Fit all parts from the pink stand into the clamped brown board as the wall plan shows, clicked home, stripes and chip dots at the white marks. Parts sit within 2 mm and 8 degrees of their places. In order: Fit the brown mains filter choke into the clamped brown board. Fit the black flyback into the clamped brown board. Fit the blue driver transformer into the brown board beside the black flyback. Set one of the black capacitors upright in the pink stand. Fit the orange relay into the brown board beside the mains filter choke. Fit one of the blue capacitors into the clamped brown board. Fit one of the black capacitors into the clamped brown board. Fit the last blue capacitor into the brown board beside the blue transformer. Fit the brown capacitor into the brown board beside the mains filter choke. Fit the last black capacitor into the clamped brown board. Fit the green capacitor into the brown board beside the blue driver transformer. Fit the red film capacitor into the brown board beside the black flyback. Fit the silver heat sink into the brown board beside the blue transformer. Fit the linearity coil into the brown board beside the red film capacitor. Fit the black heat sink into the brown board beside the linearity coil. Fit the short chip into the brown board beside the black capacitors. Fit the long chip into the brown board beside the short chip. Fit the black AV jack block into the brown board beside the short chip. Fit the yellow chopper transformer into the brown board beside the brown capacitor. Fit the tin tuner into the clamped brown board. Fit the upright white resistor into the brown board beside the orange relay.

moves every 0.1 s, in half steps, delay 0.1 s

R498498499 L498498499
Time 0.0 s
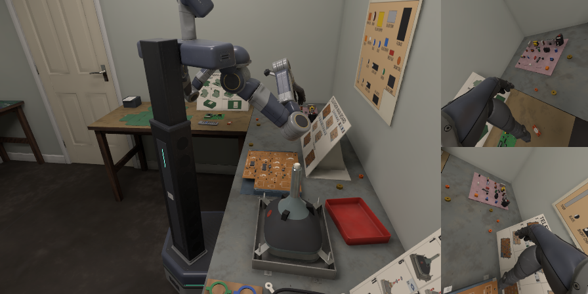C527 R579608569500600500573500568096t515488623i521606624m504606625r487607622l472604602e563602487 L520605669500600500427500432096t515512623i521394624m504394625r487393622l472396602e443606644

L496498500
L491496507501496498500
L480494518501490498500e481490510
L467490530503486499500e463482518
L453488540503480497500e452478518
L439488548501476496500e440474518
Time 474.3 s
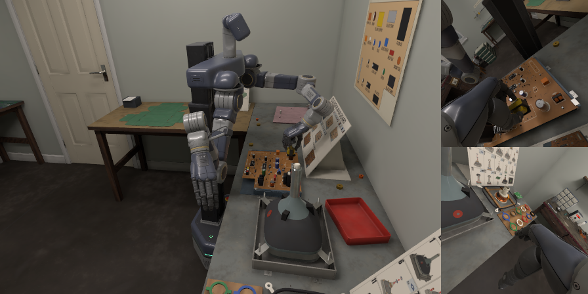C527 R481629421500600500521500402096t515488623i521606624m504606625r487607622l472604602e482644481 L571646522499600500599501483015t515474624i515432625m507455563r490458556l478458551e602589590

L499534494
L498526502
L498518502
L500514502
L500510502
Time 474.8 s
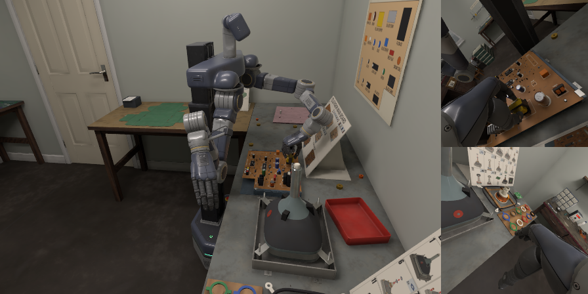C527 R482629422500600500521500402096t515488623i521606624m504606625r487607622l472604602e482644481 L570654519499600499598501481015t515474624i515432625m507455563r490458556l478458551e600594586

hold
hold
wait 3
L500498504
L500498506
hold
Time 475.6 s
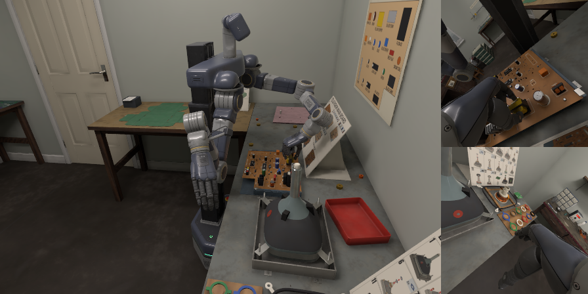C527 R482629422500600500521500402096t515488623i521606624m504606625r487607622l472604602e482644481 L571655520499600499598501481015t515474624i515432625m507455563r490458556l478458551e600595586

hold
hold
L498500502500502500500
L498502502
L498504502500502500500
Le499494494
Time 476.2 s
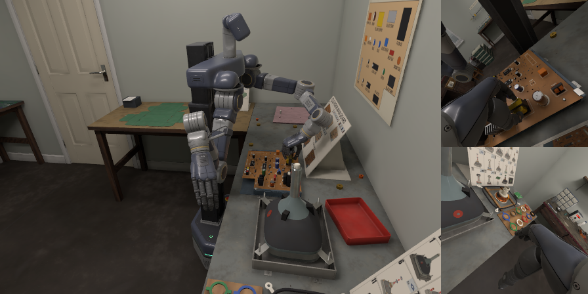C527 R482629422500600500521500402096t515488623i521606624m504606625r487607622l472604602e482644481 L571656520499600499598501480015t515474624i515432625m507455563r490458556l478458551e600595586

L500502502
L500502502
L498504502
L498502502
L498500502
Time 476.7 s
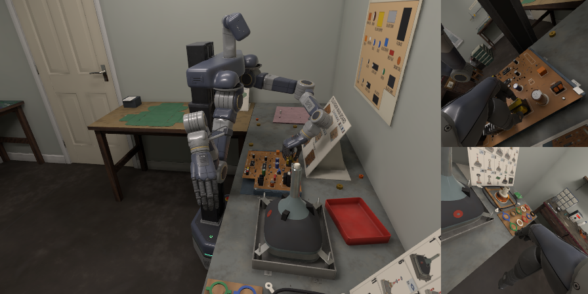C527 R482629422500600500521500402096t515488623i521606624m504606625r487607622l472604602e482644481 L571657520499600499598501480015t515474624i515432625m507455563r490458556l478458551e599595586

hold
hold
L498502502t503470489i505530488r500499500l501501500
L498506502t504458481i507541479
L498510502t504457479i508541478
L498516502t505457479
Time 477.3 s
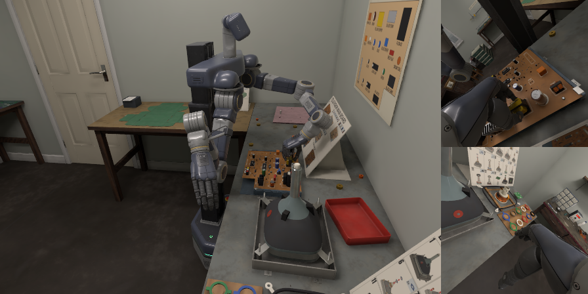C527 R482629422500600500521500402096t515488623i521606624m504606625r487607622l472604602e482644481 L571658520499600499598501480014t516473624i515433625m507455563r490457556l478459551e599595586

L498518502i508542478
L498520502
L496520502
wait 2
L496518502
L496510502
L496502502
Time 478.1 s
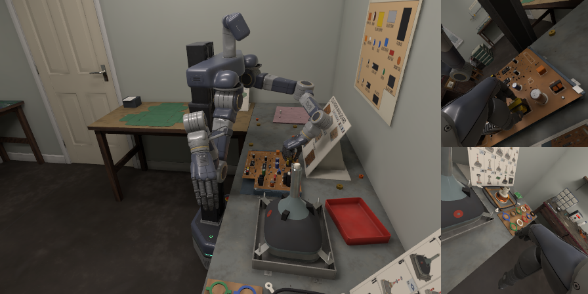C527 R482629422500600500521500402096t515488623i521606624m504606625r487607622l472604602e482644481 L571658520499600499598501480014t516473624i515432625m507455563r490457556l478459551e599596586

L496502502
L496502502
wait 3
L496498502
L496496502
hold
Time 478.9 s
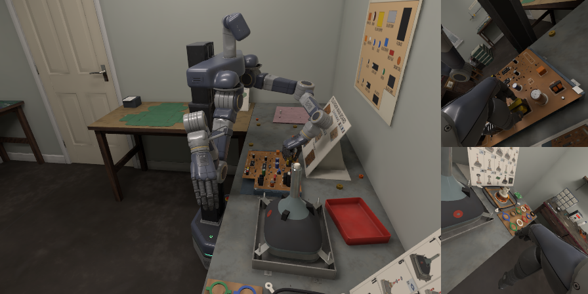C527 R482629422500600500521500402096t515488623i521606624m504606625r487607622l472604602e482644481 L571658520499600499598501480014t516473624i515433625m507455563r490457556l478459551e599596586

L496496502
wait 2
Lt502477492i504523492
Lt500501500i500501500
Lt500501500i500498500
Lt500502500i499497500
Lt500502500i500496500
Lt500507499i500493500m500501503r500501502l500501501
Lt499507500i500496500m500500506r500502504l501503503
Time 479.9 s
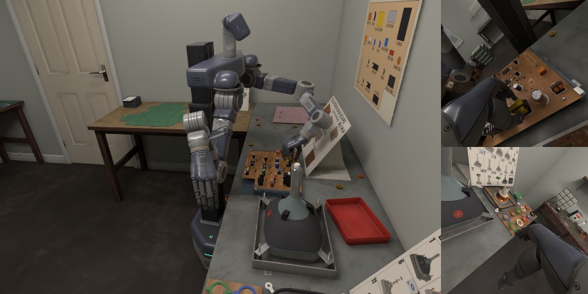C527 R481629422500600500521500402096t515488623i521606624m504606625r487607622l472604602e482644481 L570657520499600499598501480020t516478624i515429625m507455563r490457556l478459551e599596586

Lt499504500m500500506r500501503l500502505
Lt499500500m500500506r500501506
Lm500501505l500500502
L502490504500498500500m500501504r500501505l501500502
L501474508500492500500r500500502e509484511
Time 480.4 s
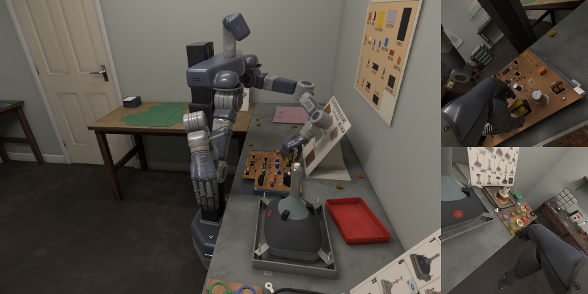C527 R482629422500600500521500402096t515488623i521606624m504606625r487607622l472604602e482644481 L570657520499600499598501480027t515483624i515425625m507456572r490459563l478461556e599596586

L506466525500476500500i500499500r500500502l500500502e523482542
L512472545500456500500l500500502e533492585
L517480560500440500500e533500611
L519484564500436502500e524500620
L519488564500436502500e512498619
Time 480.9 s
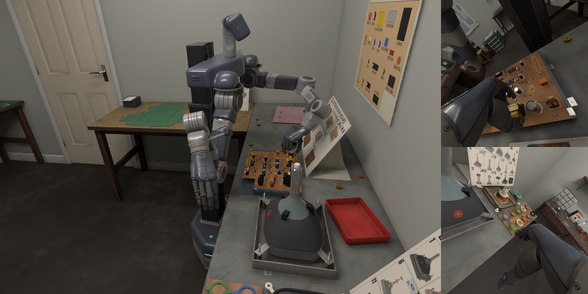C527 R482629422500600500521500402096t515488623i521606624m504606625r487607622l472604602e482644481 L573651528500600500599500511027t515482624i515424625m507457574r490460566l479461559e606593603

L517490562500436500500e502492621
L517492564502436500500e492486620
L519492564502436502500e482482619
L519492564500436502500
L519494566500436500500
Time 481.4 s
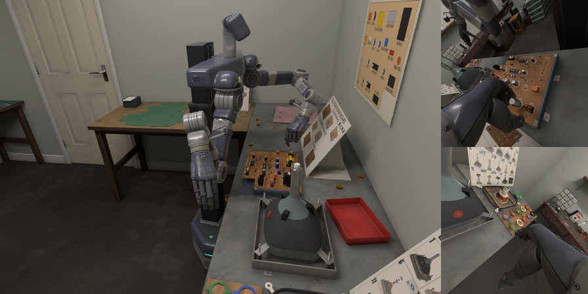C527 R481629422500600500521500402096t515488623i521606624m504606625r487607622l472604602e482644481 L579648545499600500575501567027t515482624i515424625m507457574r490460566l479461559e605590637

L519494566502436500500e458464601
L517494566500436500500e452454590
L519494566500436500500
L519496566500436500500
L519498566502436500500
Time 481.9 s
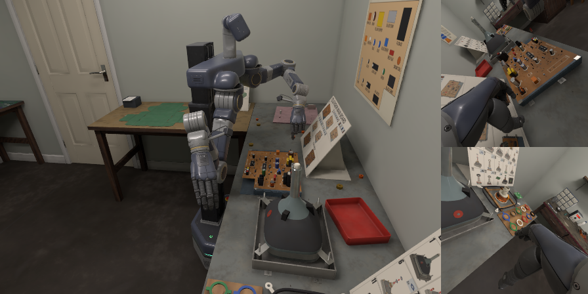C527 R482628422500600500521500402096t515488623i521606624m504606625r487607622l472604602e482644481 L584647563499600499522501598027t515482624i515424625m507457574r490460566l479461559e592580664

L519496566502436500500
L521496566500436500500
L520496568500436502500
L522496568502436502500
L524496568502434500500
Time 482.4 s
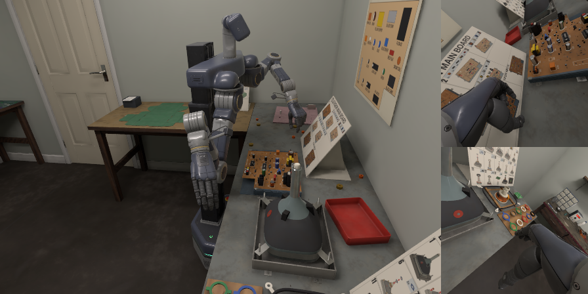C527 R482629422500600500521500402096t515488623i521606624m504606625r487607622l472604602e482644481 L590646582499600499461501592027t515482624i515424625m507457574r490460566l479461559e573573681

L524498570502434498500
L526498570502436500500
L528498573500436500500e442524521
L530498575502436500500e453522514
L532500577502436500500e461520511
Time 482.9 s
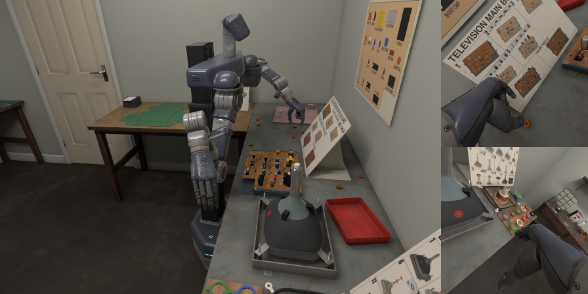C527 R482628422500600500521500402096t515488623i521606624m504606625r487607622l472604602e482644481 L597645601499600499415500552027t515482624i515424625m507457574r490460566l479461559e554581691

L534500579502436500500e471518506
L537500583502436500500e478516504
L541500588502436500500e486516501
L545502590502436500500e496514500
L548502594502438500500e500510500
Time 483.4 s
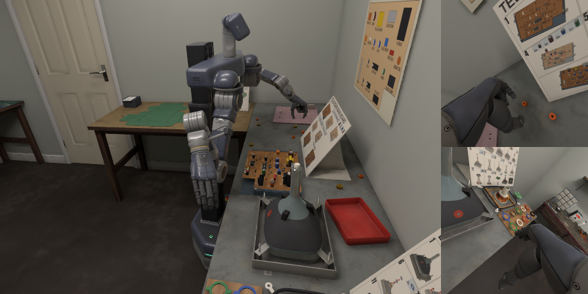C527 R482629422500600500521500402096t515488623i521606624m504606625r487607622l472604602e482644481 L607645623500600499400499493027t515482624i515424625m507457574r490460566l479461559e545586692

L548502596502440500500e504504500
L548502596500444500500e506504499
L548504596500448500500e510506497
L550504596502452500500e516502497
L550504596502456500500e518500498
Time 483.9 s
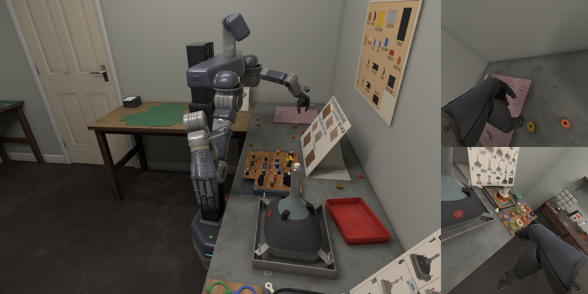C527 R482629422500600500521500402096t515488623i521606624m504606625r487607622l472604602e482644481 L621646650499600499419499441027t515482624i515424625m507457574r490460566l479461559e545588692

L550504596502460498500e516504497
L548506596502464498500e523506494
L548508598502468500500e525504494
L548508596500472500500e529502492
L550506596500474498500e533502491
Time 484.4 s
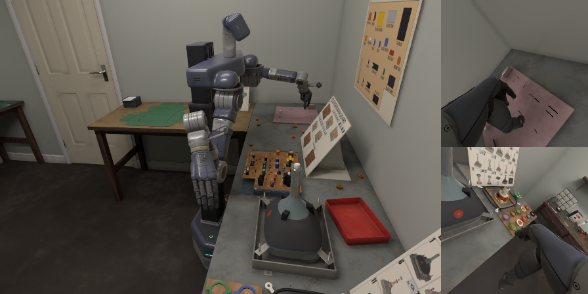C527 R482629422500600500521500402096t515488623i521606624m504606625r487607622l472604602e482644481 L635648677499600500447499415027t515482624i515424625m507457574r490460566l479461559e551589691

L548508596502476498500e533510489
L548512596502480498500e541508485
L548514596502484498500e548508482
L548516594502486498500e548510478
L545522588502488498500e552512472
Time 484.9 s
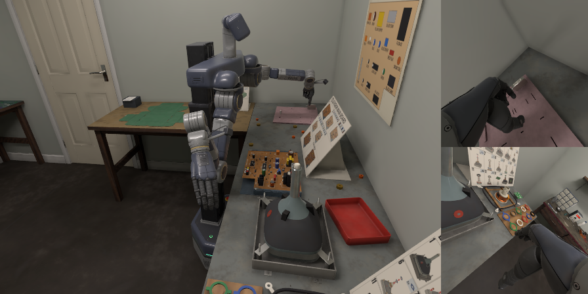C527 R482628422500600500521500402096t515488623i521606624m504606625r487607622l472604602e482644481 L649651704499600499466499406027t515482624i515424625m507457574r490460566l479461559e562591687

L540524578502492498500e557514469
L529528559502496498500e547516470
L517534534e532518477
L509532515
L504526504
